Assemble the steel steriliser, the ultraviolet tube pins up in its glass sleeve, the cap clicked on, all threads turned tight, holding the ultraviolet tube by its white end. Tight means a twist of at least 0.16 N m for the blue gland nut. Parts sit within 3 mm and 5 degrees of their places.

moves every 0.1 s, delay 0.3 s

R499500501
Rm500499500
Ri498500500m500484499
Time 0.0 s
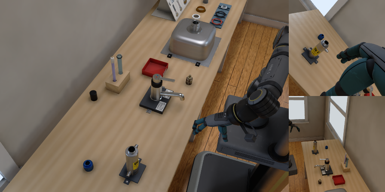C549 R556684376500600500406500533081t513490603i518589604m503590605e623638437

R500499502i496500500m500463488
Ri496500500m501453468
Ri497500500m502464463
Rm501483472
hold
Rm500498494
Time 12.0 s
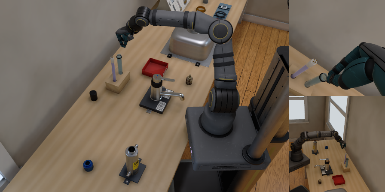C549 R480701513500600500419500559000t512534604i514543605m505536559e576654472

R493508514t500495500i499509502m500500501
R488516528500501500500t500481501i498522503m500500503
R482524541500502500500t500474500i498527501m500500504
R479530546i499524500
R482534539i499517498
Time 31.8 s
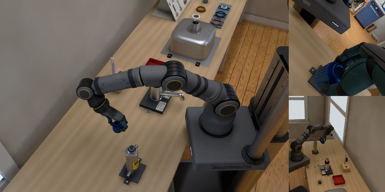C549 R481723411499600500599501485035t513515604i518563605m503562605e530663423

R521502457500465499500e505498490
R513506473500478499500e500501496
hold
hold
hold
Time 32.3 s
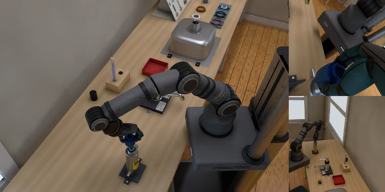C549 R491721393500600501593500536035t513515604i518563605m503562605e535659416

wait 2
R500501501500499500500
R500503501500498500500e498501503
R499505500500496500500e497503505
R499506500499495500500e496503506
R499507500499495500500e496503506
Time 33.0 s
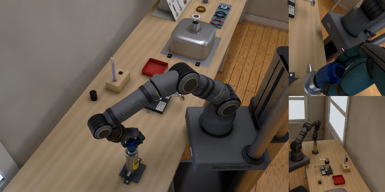C549 R491721392500600501592500539035t513515604i518563605m503562605e535659416

R500507501500495500500e496503506
R500507501500495500500e496503506
R500507501500495500500e496504506
R500507501500494500500e496504506
R500507501500494500500e496504506
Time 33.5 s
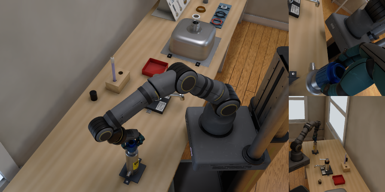C549 R491724392500600500590500544035t513515604i518563605m503562605e533660418

R500507501500494500500e496504506
R500507501500495500500e495504506
R500506501500496500500e496503505
Re498502503
hold
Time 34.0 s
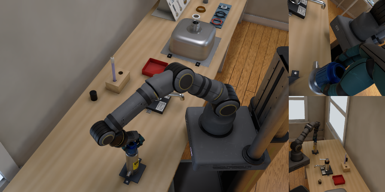C549 R491727392500600500586500551035t513515604i518563605m503562605e531662420

R500500500
hold
hold
R500500501500514500500
R500500501500530500500
R500500501500551500500
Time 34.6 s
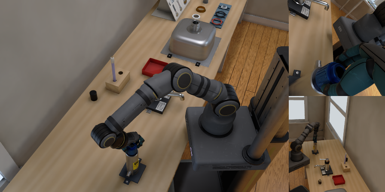C549 R491728392500600501585500553035t513515604i518563605m503562605e531662421

R500500502500566500500
R500500502500575500500
R500500502499580500500
R500500501499582500500
R500499501499583499500
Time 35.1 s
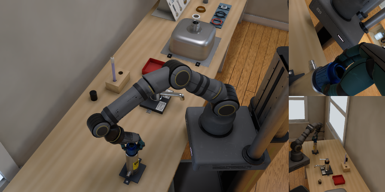C549 R491729392499600501600501494035t512515604i519563605m503562605e531661427

R500499501499583499500
R501499502500583499500
R501500502500583500500t503515497i498491498
R501500502500583500500
R501500502500583500500
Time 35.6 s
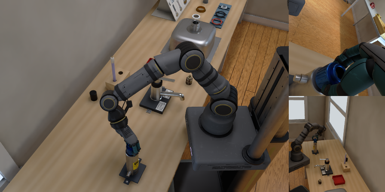C549 R491729392500600500541500409035t512514604i518562605m503562605e545649435

R501500502500580500500
R501500502500567500500
R502500502500552501500
R502500502500540501500
R502500502500534501500
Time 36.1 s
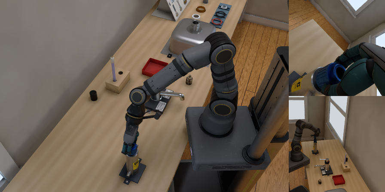C549 R491729392501600500434501425035t512515604i517563605m503562605e568639430

R502500501500531500500
R501500501500530500500t503513498i500488498m501494499
R501500500500529500500
R501500500500528500500
R501500500501528501500
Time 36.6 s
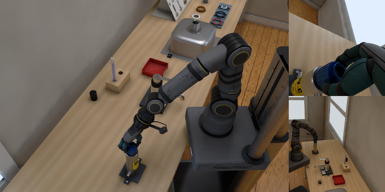C549 R491729393501600500409501459035t513517604i517565605m503563605e575638427

R501500500501528501500
R501500500501529501500t501512498m501493499
R501500500501539500500
R500500500501552500500
R500500499501566501500
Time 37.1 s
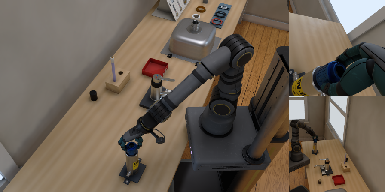C549 R491729392501600499400501500035t513517604i518565605m504564606e575638425

R500499499501575501500
R500500500502579501500
R500500500502581501500
R500500500502582500500e437537481
R500500500502582499500
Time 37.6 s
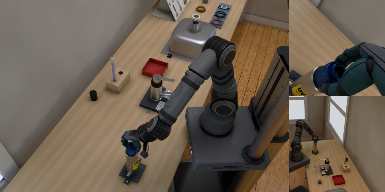C549 R491729392501600498430502571035t513516605i518564605m504563606e557642427

R500501500502582499500e458536477
R500501501502582498500e472530472
R500500500502575499500e485522471
R500500500502564499500i499491498e496515468
R500501500501553499500e505511462
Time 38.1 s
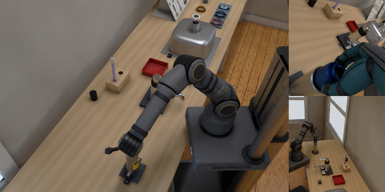C549 R491729392500600499542501591035t513514605i518562605m504562606e538655419

R500500501501547499500t502515497m500496499e512511455
R500500501500544500500e514515450
R499500501500544501500e514523447
R498498500500537502500i500494499m500498499e512526453
R498497499500525502500
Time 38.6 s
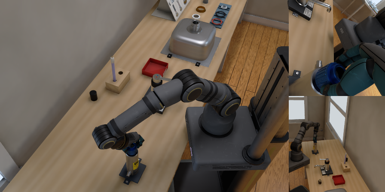C549 R491729392501600501588498547035t513513604i517561604m504560605e539660404

hold
hold
hold
Ri499491499m500495499
hold
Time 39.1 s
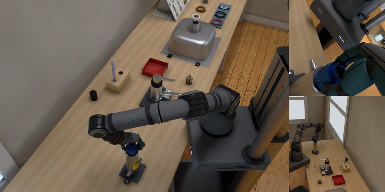C549 R491729392500600500599500515035t513515604i518563605m504562605e541667393

R500499501500498500500t501508499i500495499m500497499
R501499502500495500500t500501500i500499500m500499500
R502499502500486500500t500499500i500501500m500501500
R502499502500472500500t500499500i500502500m500502500
R501499502500456500500t500499500i500502500m500503500
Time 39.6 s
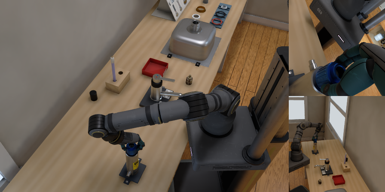C549 R491729392500600500599500516036t513514604i517563605m504562605e542667393

R500499501500440500500t499498500i500503500m500503500e527490486
R500499501500428500500t499497500i500503500m500504500
R500499501500421500500
R499499501500417500500m500503500
R499499501501416500500t499500500
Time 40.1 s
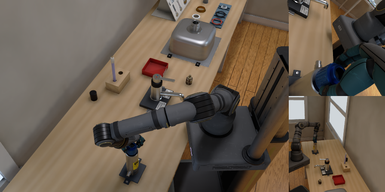C549 R491729393499600500574501567043t513510605i517566605m504566606e548664389

R499499500501416500500t500501500i500501500
R500500500501416500500
R500500499501416500500
R500501499500416500500
R501501498500416499500
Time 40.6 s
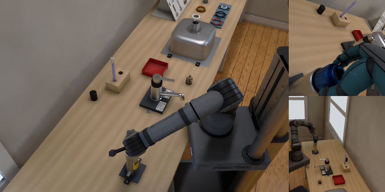C549 R491729393499600500463500593046t513510605i517568605m504569606e567649396

R501502498500416499500
R502501498500422500500
R502500499499433500500
R501499499499445501500e500498536
R498497500499453502500
